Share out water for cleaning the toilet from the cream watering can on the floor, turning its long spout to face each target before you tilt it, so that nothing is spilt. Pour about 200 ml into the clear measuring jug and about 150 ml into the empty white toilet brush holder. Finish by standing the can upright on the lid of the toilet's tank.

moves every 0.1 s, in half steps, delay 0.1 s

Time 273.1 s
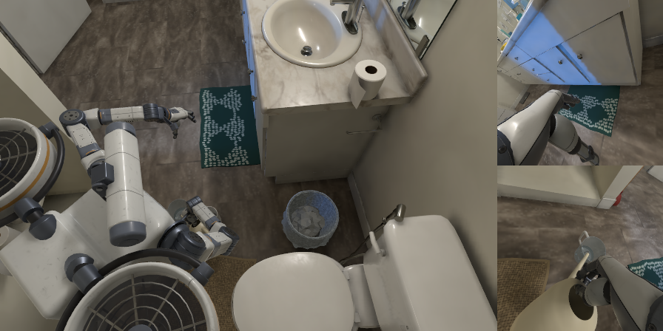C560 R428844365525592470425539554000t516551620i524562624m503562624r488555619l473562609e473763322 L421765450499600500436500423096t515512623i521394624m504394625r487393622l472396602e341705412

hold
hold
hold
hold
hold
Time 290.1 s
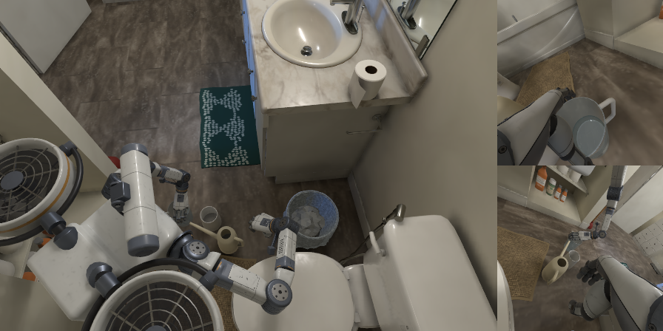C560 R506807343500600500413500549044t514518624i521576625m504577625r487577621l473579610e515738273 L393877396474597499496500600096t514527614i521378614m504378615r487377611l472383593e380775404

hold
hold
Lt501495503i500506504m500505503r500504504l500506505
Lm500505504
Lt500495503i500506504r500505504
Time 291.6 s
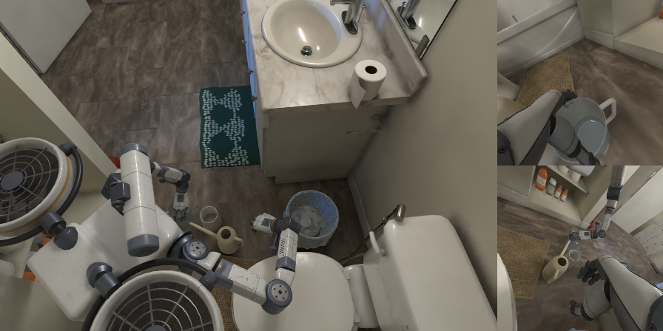C560 R508806342500600500413500549044t514518624i521576625m504577625r487577621l473579610e515738273 L393877397474597499496500600096t515518621i521383617m504385621r487389620l472395602e380775404

Lt501457503i499521506m500515503r500507502
Lm501516503r501508502
Lm501517503
Lt499462503r501509503
hold
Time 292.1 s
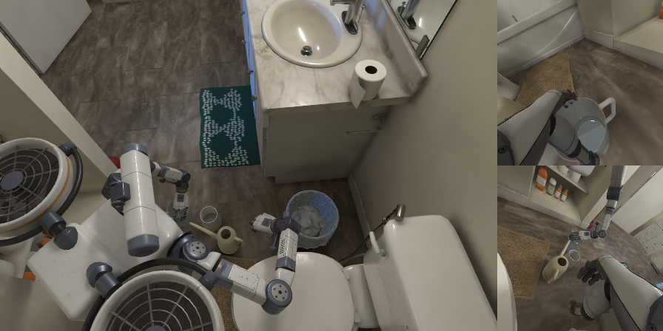C560 R508806342500600500413500549044t514518624i521576625m504577625r487577621l473579610e515738273 L393877397474597499496500600096t516512622i521387619m503386621r487389619l473395602e380775404

hold
L500496500
L501488498t498461502r501509503
L502474501
L501464503
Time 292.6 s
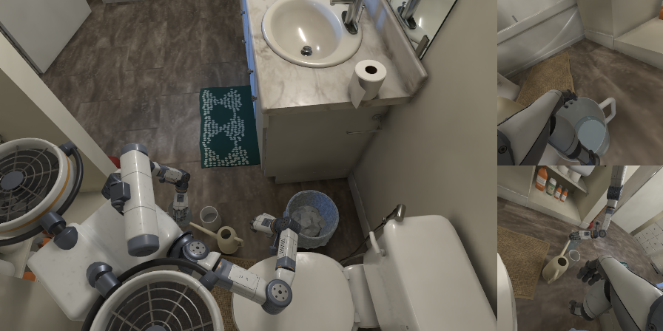C560 R508806342500600500413500549044t514518624i521576625m504577625r487577621l473579610e515738273 L393876396474597499496500600096t516512622i521387619m503386621r487389620l472394601e378775405

L500458500t497463502m502518503r502512503
L500458500
L500468500
L500480500t496463502
L500490500
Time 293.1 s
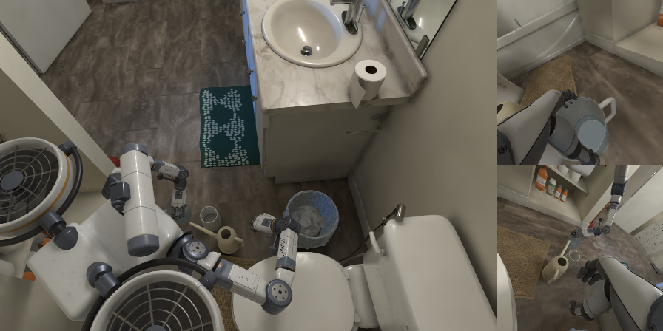C560 R508806342500600500413500549044t514518624i521576625m504577625r487577621l473579610e515738273 L393866397474597499496500600096t516512622i521387619m503385621r487389620l472394601e372768410

hold
hold
Lt495464502
hold
L500494500
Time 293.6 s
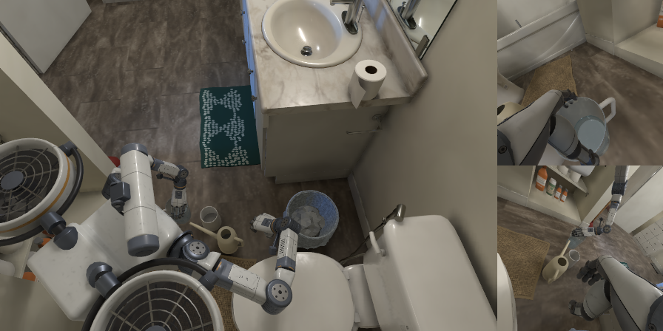C560 R508806342500600500413500549044t514518624i521576625m504577625r487577621l473579610e515738273 L393866397474597499496500600096t515512622i521387619m503385621r487389620l472394601e371767410

L501488503499500497500
L501480504496498494500
L501472504494498494500
L500464506494498492500r502513504
L501458509493496489500
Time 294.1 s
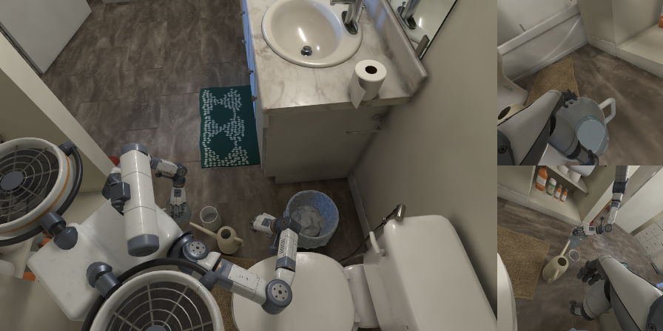C560 R508806342500600500413500549044t514518624i521576625m504577625r487577621l473579610e515738273 L393863397477597497495502600096t514512622i521387619m503385621r487389620l472394601e368765411

L503450510491496489500
L501444509489496488500
L501440511488494485500
L501438511488494485500t497465502r502512503
L505440510489494483500
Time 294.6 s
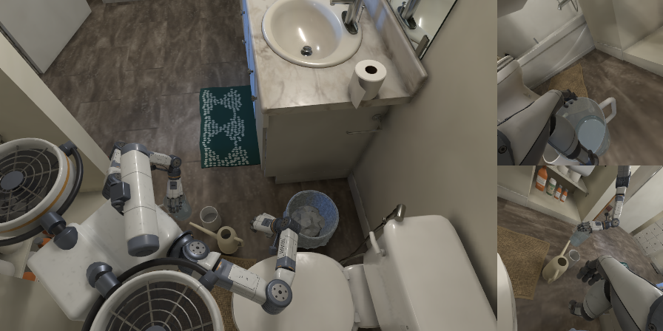C560 R508806342500600500413500549044t514518624i521576625m504577625r487577621l473579610e515738273 L393849399488599487492512599096t514512622i521387619m504385621r487389620l472394601e359757413

L510444508489494483500
L518452502488494485500
L528460497488494485500
L539468492490492486500
L546474488491490484500
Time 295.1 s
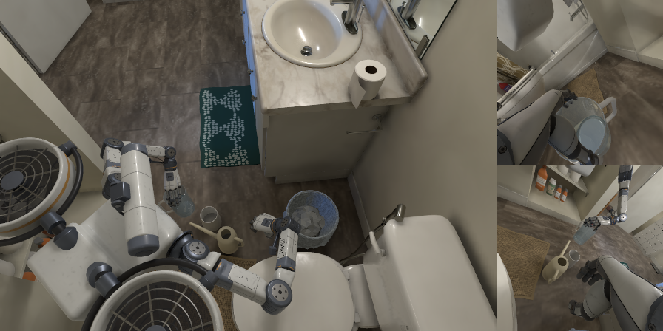C560 R508806342500600500413500549044t514518624i521576625m504577625r487577621l473579610e515738273 L398835400503597477489523597096t514512622i521387619m504385621r487389620l472394601e354751414

L554482484491490484500
L557484481491490484500
L554484483491490484500
L554484483491490484500t496466502i498518505m502519503r502513503
L554484483491490484500
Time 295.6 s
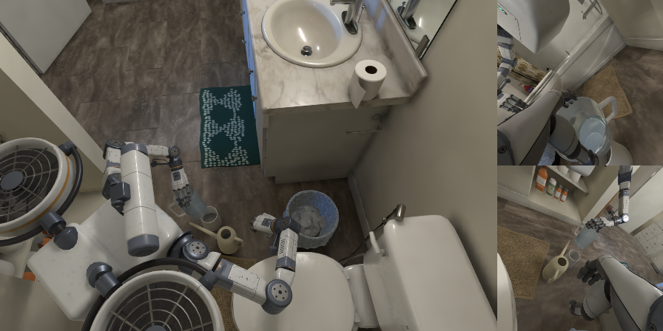C560 R508806342500600500413500549044t514518624i521576625m504577625r487577621l473579610e515738273 L411830396517594471484532593096t515512622i521387619m504385621r487389620l472394601e356753414

L554484484490490486500
L547486486492492487500
L538488488494492487500
L531490489495494490500
L526492492494496492500
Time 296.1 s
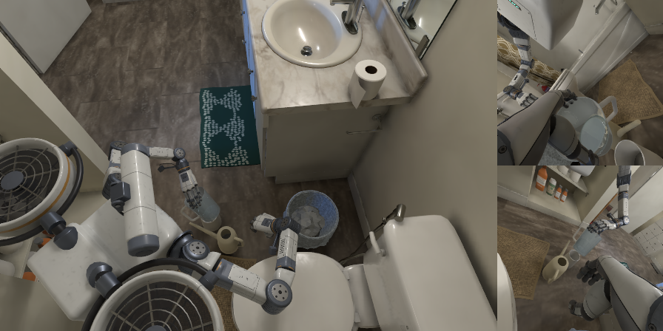C560 R508806342500600500413500549044t514518624i521576625m504577625r487577621l473579610e515738273 L427827391532588466480541589096t515512622i521387619m504386622r487389620l472394601e359757413

L519492494496496492500
L510494497497498495500t496467502m501519503r502514504
L504496499
L502496501499500497500
Lr502510502
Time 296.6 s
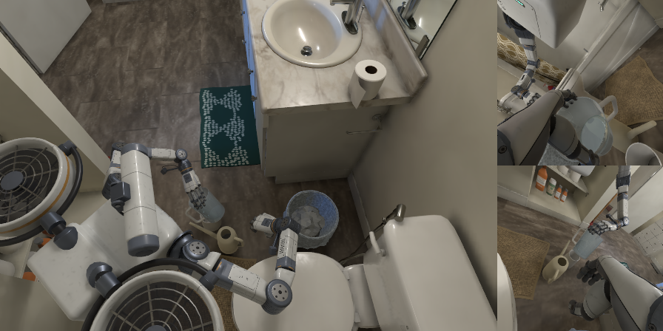C560 R508806342500600500413500549044t514518624i521576625m504577625r487577621l473579610e515738273 L431825390536586465479544587096t516513622i521387619m504386622r487390620l472394601e360758413

hold
L500498500499500497500
L503498497t494467502r502513503
L508496494499498497500
L515496488499496497500
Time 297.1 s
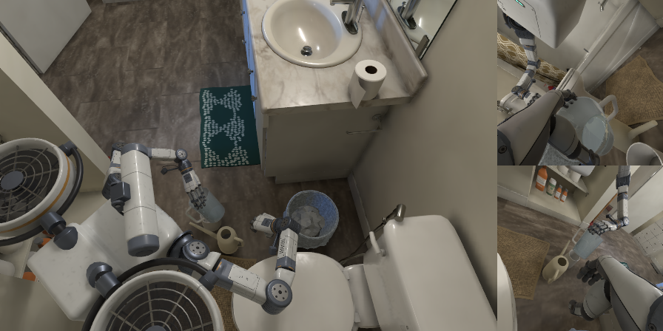C560 R508806342500600500413500549044t514518624i521576625m504577625r487577621l473579610e515738273 L432825390537586465480545587096t516513622i521387619m504386622r487390620l472394601e360758413

L518496483497496497500
L527496477497496495500
L532494473497494495500
L539494471497494495500
L543494466497492495500t493467502i499518505r503514504
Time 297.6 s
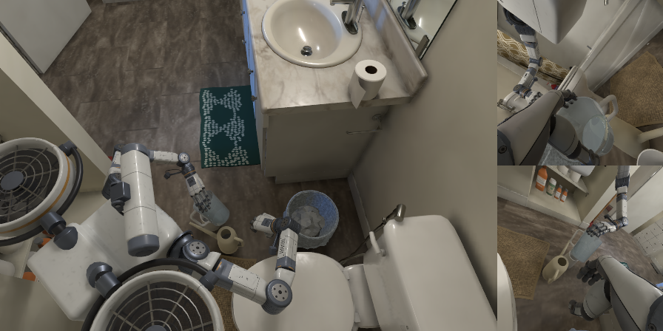C560 R508806342500600500413500549044t514518624i521576625m504577625r487577621l473579610e515738273 L438825385540585466477546586096t516513622i521387619m504386622r487390620l472394601e362760412

L546494463496492494500e520510498
L546494463496492494500
L548492464498492493500r502510503
L546494463498490493500
L547494461496490492500
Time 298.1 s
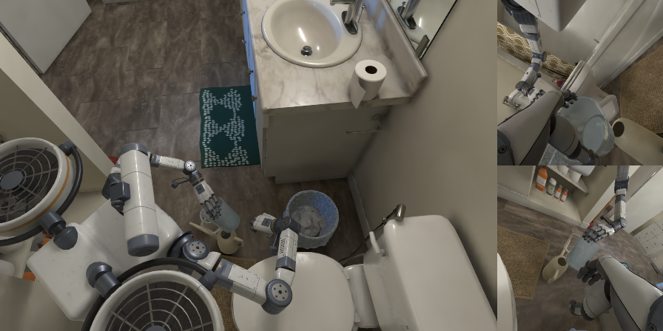C560 R508806342500600500413500549044t514518624i521576625m504577625r487577621l473579610e515738273 L451824375545583467472548583096t516513622i521387619m504386622r488390621l472394601e368764412

L547494461496492494500
L548494464496492494500
L548496464498490493500r502512503
L541506465499488491500
L537512466497486490500
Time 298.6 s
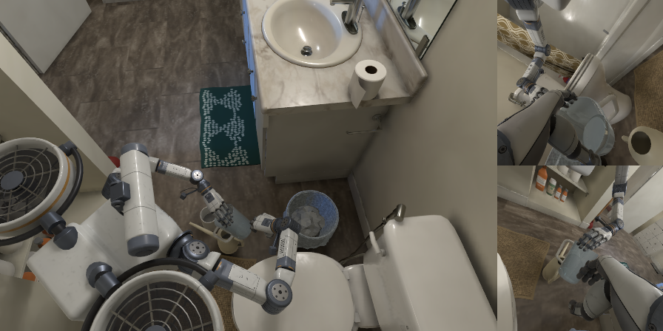C560 R508806342500600500413500549044t514518624i521576625m504577625r487577621l473579610e515738273 L465824365551580470467551579096t516513622i521387619m504386622r488389621l472394601e375769409

L532520473497484490500
L527524477497484490500
L521528482499482491500
L517530482499482491500
L513528487497484490500
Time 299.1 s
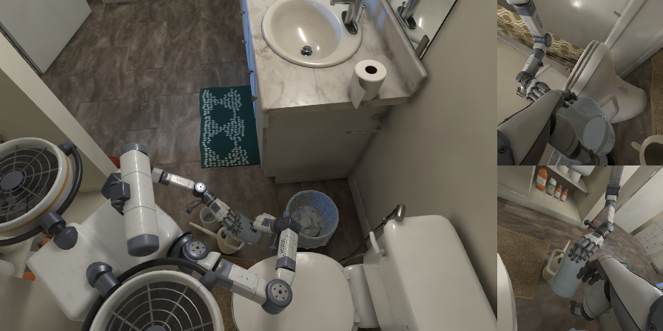C560 R508806342500600500413500549044t514518624i521576625m504577625r487577621l473579610e515738273 L473830358560576476459555573096t516513622i521387619m505386622r488389621l472394601e378778400

L510528491497486490500
L506526494499486489500
L501524496501488492500
L498520499500490494500
L497514501500492494500
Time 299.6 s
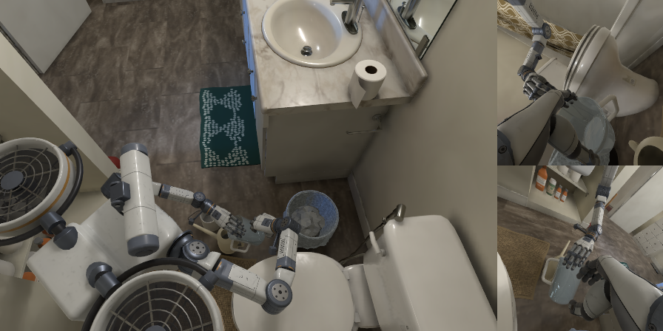C560 R508806342500600500413500549044t514518624i521576625m504577625r487577621l473579610e515738273 L476838356568572484453559566096t516513622i521387619m505386622r488389621l472394601e376786388

L497510501500494494500
L500506500
L500500500
hold
hold
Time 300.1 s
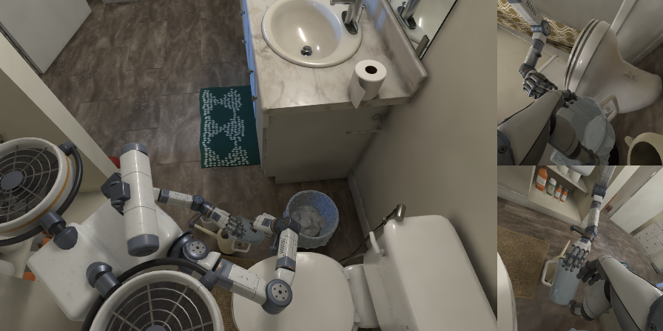C560 R508806342500600500413500549044t514518624i521576625m504577625r487577621l473579610e515738273 L476841356570570487451560564096t516513622i521387619m505386622r488389621l472394601e375788383

hold
hold
hold
hold
L498498499501498496500
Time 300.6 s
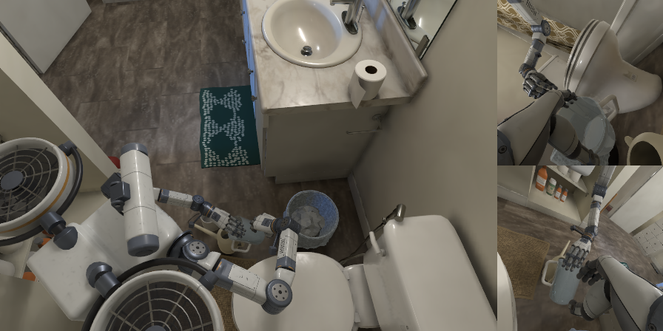C560 R508806342500600500413500549044t514518624i521576625m504577625r487577621l473579610e515738273 L476841356570570487451560564096t516513622i521387619m505386622r488389621l472394601e375788383

L497498501
L497500501501498496500
L495500503500496494500
L493500502501494492500
L494500500503494492500
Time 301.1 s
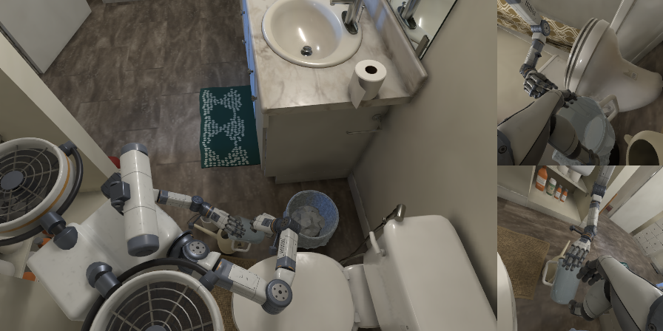C560 R508806342500600500413500549044t514518624i521576625m504577625r487577621l473579610e515738273 L476842357571570489451560564096t516513622i521387619m505386622r488389621l472394601e374788381

L495502503503494492500
L493502502501494492500
L491504501501494490500
L493504502501494490500
L493506502501496490500
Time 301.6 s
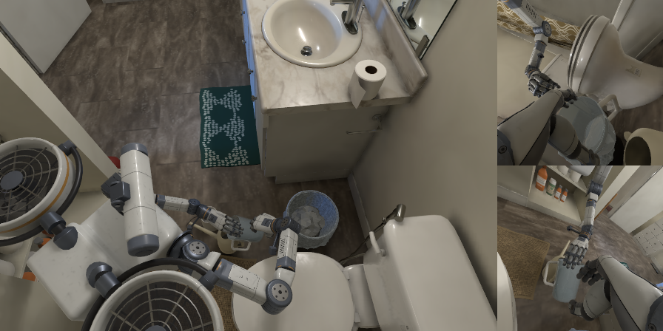C560 R508806342500600500413500549044t514518624i521576625m504577625r487577621l473579610e515738273 L474843358576565495451562561096t516513622i521387619m505386622r488389621l472394601e371790376

L494508500501498490500
L496508499501498490500
L498506499501500492500
L498502499500500494500t493466502i500517505m500519503r503511503
L499500502
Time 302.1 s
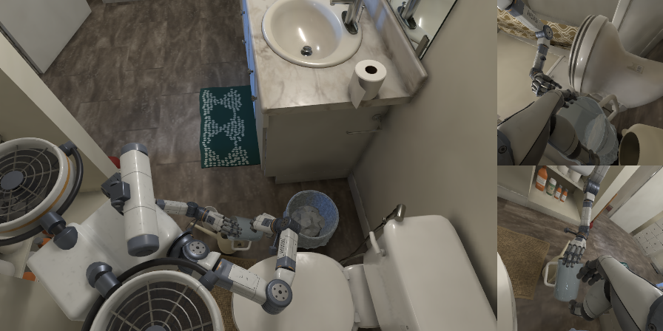C560 R508806342500600500413500549044t514518624i521576625m504577625r487577621l473579610e515738273 L473845358580560497454565561096t516513622i521387619m505386622r488389621l472394601e372791371

L498500499501500496500
hold
hold
hold
hold
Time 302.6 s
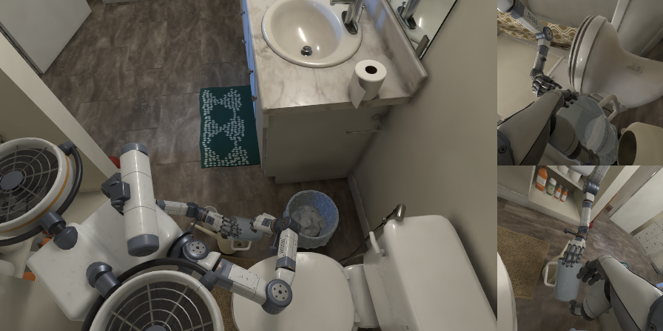C560 R508806342500600500413500549044t514518624i521576625m504577625r487577621l473579610e515738273 L472846358581559497455565561096t516513622i522387619m505386622r488389621l472394601e373791370

hold
hold
hold
hold
hold
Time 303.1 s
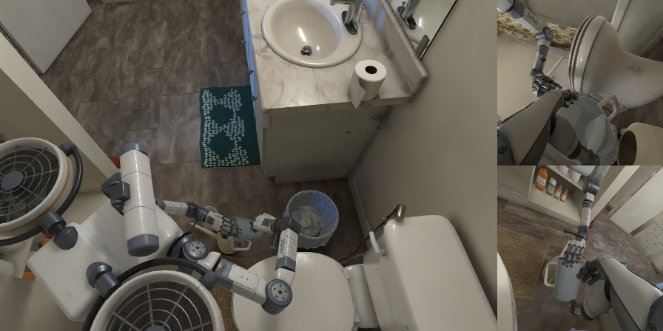C560 R508806342500600500413500549044t514518624i521576625m504577625r487577621l473579610e515738273 L472846358581559497455565561096t516513622i522387619m505386622r488389621l472394601e373791370

hold
hold
hold
hold
hold
